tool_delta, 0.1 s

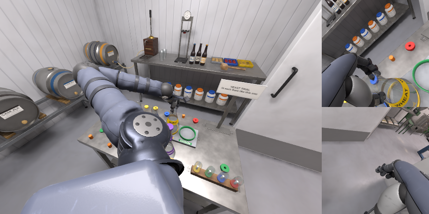R 471 247 -39, 0 100 0, 96 0 27, 96, tips 15 -12 123, 21 106 124, 4 106 125, -13 107 122, -28 104 102. L 86 468 516, 0 100 0, -49 0 -87, 34, tips 15 -23 124, 24 -71 125, 6 -72 125, -10 -43 56, -22 -42 51. Head 75 41. Camera 692, 0 66 76, 100 0 0

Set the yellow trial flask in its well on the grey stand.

R500500501 L489503505500500500485t502479494i499510498m499511497r500500500l501501501 E499500
